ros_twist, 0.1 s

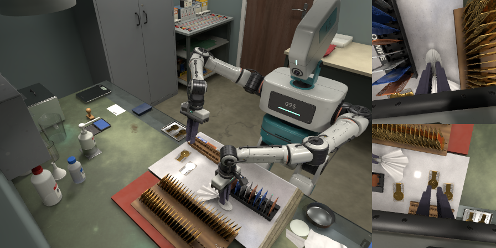R 486 -291 178, 19 -2 -98, 0 -100 2, 15. L 558 -39 33, 0 0 -100, 100 -5 0, 11. Base. Camera 1140 313 942, -57 -55 -60, -68 73 -3

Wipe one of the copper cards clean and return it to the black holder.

right_twist: {linear: {x: 0.000, y: 0.000, z: 0.000}, angular: {x: 0.00, y: 0.00, z: 0.00}}
right_gripper: {position: 0.015}
left_twist: {linear: {x: 0.000, y: 0.000, z: 0.000}, angular: {x: 0.00, y: 0.00, z: 0.00}}
left_gripper: {position: 0.000}
cmd_vel: {linear: {x: 0.000, y: 0.000}, angular: {z: 0.00}}
